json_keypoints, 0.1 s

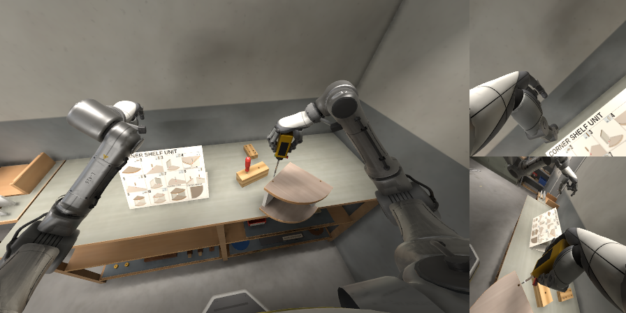R 546 -255 413, 1 4 -100, 35 93 4, 35, tips 14 23 134, 25 74 135, 6 75 135, -11 72 131. L 692 253 467, 42 13 -90, -91 9 -41, 42, tips 12 -11 131, 16 -91 132, 7 -47 80, -11 -44 71. Base. Head -9 45. Camera 138 -14 811, 70 -11 -71, -16 -99 0
{"right": {"points": [544.7, -259.4, 532.9, 536.1, -281.0, 411.9, 555.7, -229.3, 414.0], "thumb": [14.0, 22.8, 133.8], "index": [25.0, 74.0, 135.3], "middle": [6.2, 74.7, 135.2], "ring": [-10.7, 71.6, 131.1]}, "left": {"points": [641.6, 237.6, 574.4, 663.9, 256.3, 454.0, 720.2, 250.7, 479.5], "thumb": [12.3, -10.7, 130.9], "index": [16.2, -91.0, 131.9], "middle": [6.8, -46.9, 80.2], "ring": [-10.8, -43.6, 71.1]}, "base": [0.0, 0.0, 0.000], "head": [-0.160, 0.779]}

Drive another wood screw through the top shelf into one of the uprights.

{"right": {"points": [543.4, -259.6, 518.9, 537.0, -274.4, 398.2, 551.5, -236.2, 399.7], "thumb": [13.0, 71.8, 112.8], "index": [21.9, 45.2, 124.3], "middle": [5.5, 58.3, 129.2], "ring": [-10.0, 64.4, 129.0]}, "left": {"points": [641.3, 237.6, 574.7, 663.7, 256.2, 454.2, 720.0, 250.6, 479.8], "thumb": [12.1, -10.6, 130.9], "index": [15.7, -91.1, 131.5], "middle": [6.8, -47.4, 79.9], "ring": [-10.8, -43.5, 70.7]}, "base": [-0.2, 0.0, 0.000]}
